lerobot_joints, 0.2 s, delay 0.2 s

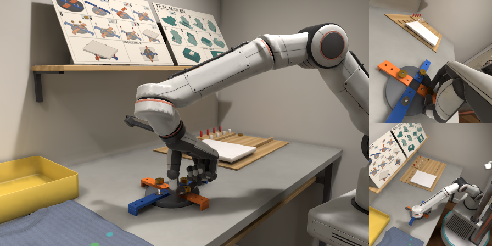R joints -66 37 76 -62 120 105, 366 462 27, 0 0 -100, 22 -97 0, 9, tips 25 44 155, 25 85 157, 9 63 98, -14 59 88, -30 58 80. Torso joints 368. Base. Camera -263 913 358, 81 -56 -18, -57 -82 0
{"j1.pos": -66.3, "j2.pos": 37.5, "j3.pos": 75.8, "j4.pos": -62.1, "j5.pos": 120.3, "j6.pos": 105.4, "grip.pos": 7, "thumb_x.pos": 25.3, "thumb_y.pos": 43.7, "thumb_z.pos": 155.0, "index_x.pos": 25.1, "index_y.pos": 85.3, "index_z.pos": 156.8, "middle_x.pos": 9.4, "middle_y.pos": 63.5, "middle_z.pos": 97.8, "ring_x.pos": -13.8, "ring_y.pos": 59.3, "ring_z.pos": 88.4, "little_x.pos": -30.4, "little_y.pos": 58.0, "little_z.pos": 80.0, "t1.pos": 367.6, "forward.pos": 0.0, "left.pos": 0.0, "turn_left.pos": 0.0}

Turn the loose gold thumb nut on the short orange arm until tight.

{"j1.pos": -66.3, "j2.pos": 37.5, "j3.pos": 75.6, "j4.pos": -62.2, "j5.pos": 120.4, "j6.pos": 105.2, "grip.pos": 11, "thumb_x.pos": 18.9, "thumb_y.pos": 40.1, "thumb_z.pos": 154.3, "index_x.pos": 32.2, "index_y.pos": 88.9, "index_z.pos": 155.9, "middle_x.pos": 9.4, "middle_y.pos": 63.5, "middle_z.pos": 97.1, "ring_x.pos": -13.9, "ring_y.pos": 59.3, "ring_z.pos": 88.6, "little_x.pos": -30.0, "little_y.pos": 58.0, "little_z.pos": 80.0, "t1.pos": 367.6, "forward.pos": 0.0, "left.pos": 0.1, "turn_left.pos": 0.0}
